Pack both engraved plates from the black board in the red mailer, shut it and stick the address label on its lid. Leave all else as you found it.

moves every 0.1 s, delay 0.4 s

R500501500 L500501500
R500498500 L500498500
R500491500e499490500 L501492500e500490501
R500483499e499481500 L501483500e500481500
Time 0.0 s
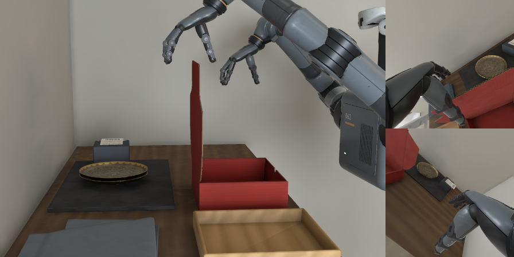C509 R544541747500600499401500484096t517487622i529606624m506607625r482607621e631555761 L499514613500600501599500517096t517513622i529394623m506393625r482393621e580511563

R501478499e499476500 L501477499e500476501
R501476500e498476500 L501476500e501476503
R500477500e498477500 L500478500e501477503
R500482500e500479500 L499483500e500479500
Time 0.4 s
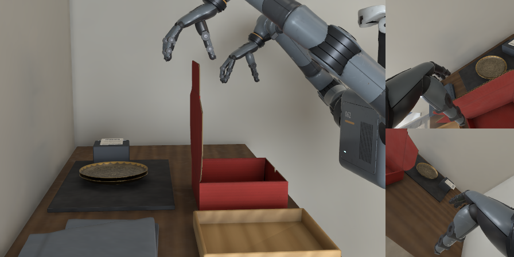C509 R544538747500600499401500484096t517487622i529606624m506607625r482607621e631554761 L499511613500600501599500517096t517513622i529394623m506393625r482393621e580509564

R500491500e503486500 L500491500e499486497
hold
hold
hold
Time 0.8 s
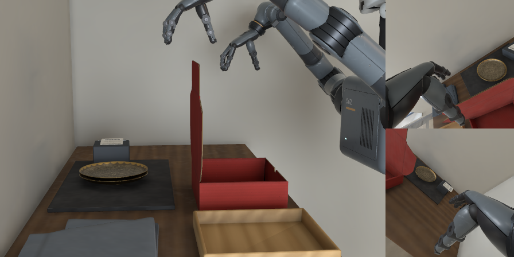C509 R544527747500600499401500484096t517487622i529606624m506607625r482607621e630542761 L499500613500600501599500517096t517513622i529394623m506393625r482393621e580497564

L500500500
hold
B495500500
B482500500
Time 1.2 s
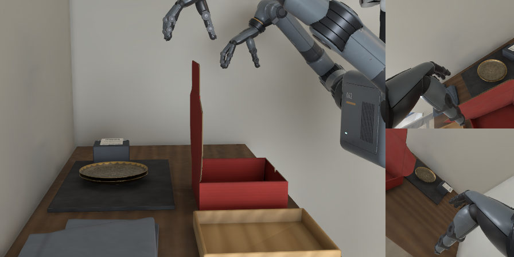C509 R544526747500600499401500484096t517487622i529606623m506607625r482607621e631540761 L499500613500600501599500517096t517513622i529394623m506393625r482393621e580496563

B467500500
B460500500
B463500499
B476500499
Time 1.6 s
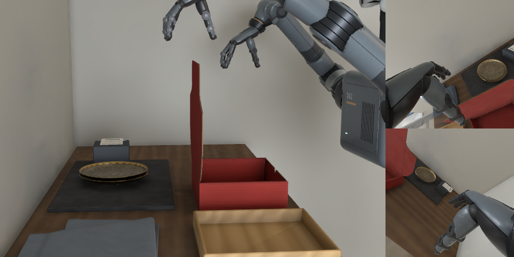C509 R544527747500600499401500484096t517487622i529606623m506607625r482607621e632540761 L500500613500600501599500517096t517513622i529394623m506393625r482393621e581496563

hold
hold
hold
hold
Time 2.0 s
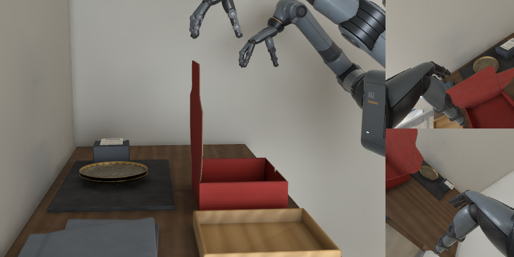C509 R564525750499600499401499484096t517487622i529606623m506607625r482607621e649540764 L519498617499600501599501517096t517513622i529394623m506393625r482393621e597496566

hold
hold
hold
hold
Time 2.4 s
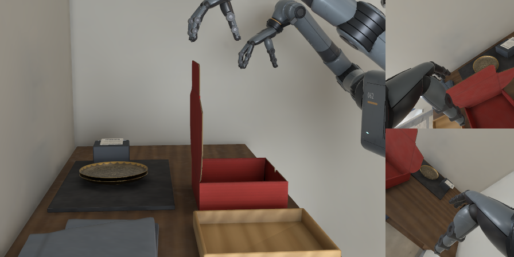C509 R561526750500600499401500484096t517487622i529606623m506607625r482607621e649540764 L516500616500600501599500517096t517513622i529394623m506393625r482393621e597496566

hold
hold
R501501500
R498503500499499500500
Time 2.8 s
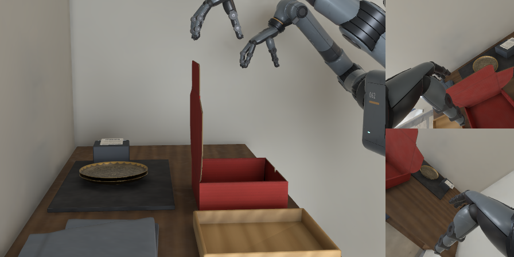C509 R561526750500600499401500484096t517487622i529606623m506607625r482607621e649540764 L516500616500600501599500517096t517513622i529394623m506393625r482393621e597496566

R494505499498497501500
R491507498497496502500e494506501
R487510497496494503500e492508501
R483513495494492504500e492509501
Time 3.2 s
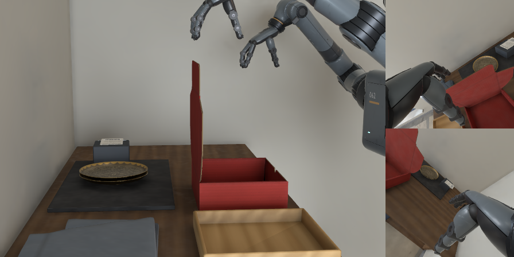C509 R562526750500600499401500484096t517487622i529606623m506607625r482607621e649540764 L517499616500600501599500517096t517513622i529394623m506393625r482393621e597496566

R479516494493491505500e492512500
R474517492492489507500e489513500
R471519489491488508500e487515500
R468521486491488509500e483517499
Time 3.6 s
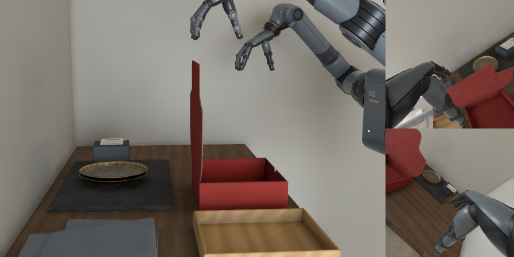C509 R557530749497600494403496476096t517487622i529606623m506607625r482607621e647543764 L517499616500600501599500517096t517513622i529394623m506393625r482393621e597495566

R465521483490488510500e481517498
R462521478489488511500e481514498
R461522475489489511500e480515497
R459521472490490512500e475517495
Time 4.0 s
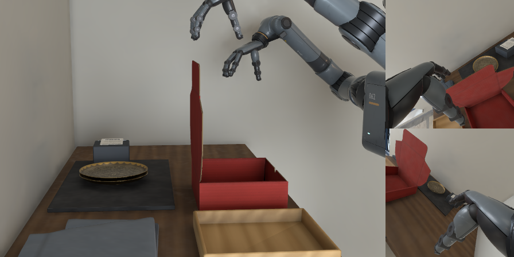C509 R545537744489597481409482462096t517487622i529606623m506607625r482607621e643548764 L517499616500600501599500517096t517513622i529394623m506393625r482393621e597496567

R459520469490491513500
R459521466491492513500
R460520464492493513500e473512492
R461518462493494512500e473510491
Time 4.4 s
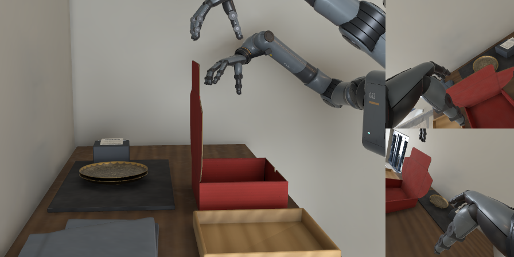C509 R528546734479591463421462451096t517487622i529606623m506607625r482607621e634555763 L517499616500600501599500517096t517513622i529394623m506393625r482393621e597496566

R463517462494496511500e474506491
R466516463495498511500e475506490
R469515464496498510500e477504490
R473514466497499509500e479500491
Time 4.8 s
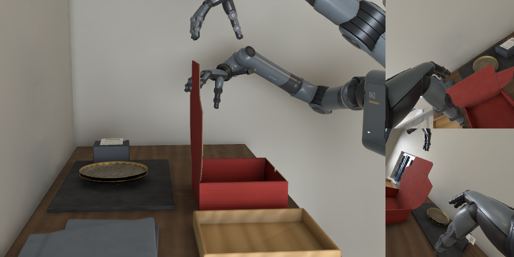C509 R509554719469581450436443448096t517487622i529606623m506607625r482607621e622560760 L517499616500600501599500517096t517513622i529394623m506393625r482393621e597496566

R476513469499500508500e481500491
R480511473500500507500e484499492
R483509477500500506500e486497493
R486508481500501505500e488497494
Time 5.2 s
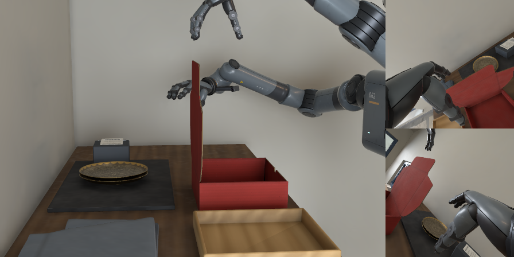C509 R494560702461572443448432449096t517487622i529606623m506607625r482607621e610563756 L517499616500600501599500517096t517513622i529394623m506393625r482393621e597496566

R490507485500501504500e491499495
R494505490e494498497
R497503495501500501500
R499501498
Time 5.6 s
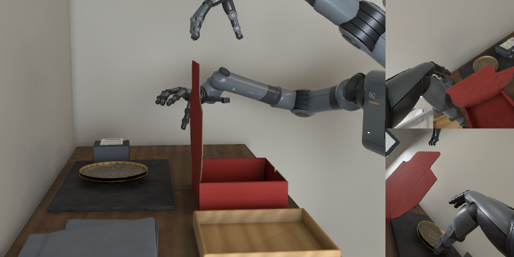C509 R485565690454568443455426450096t517487622i529606623m506607625r482607621e601562752 L516499616500600501599500517096t517513622i529394623m506393625r482393621e597496566

hold
hold
hold
hold
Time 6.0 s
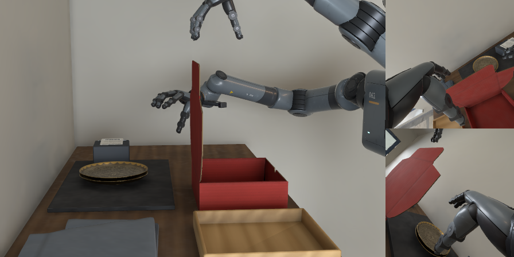C509 R483566687452567444456426449096t517487622i529606623m506607625r482607621e599562751 L516499616500600501599500517096t517513622i529394623m506393625r482393621e597496566

R500502500
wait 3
Re499505498
Re500517494
Re499526490
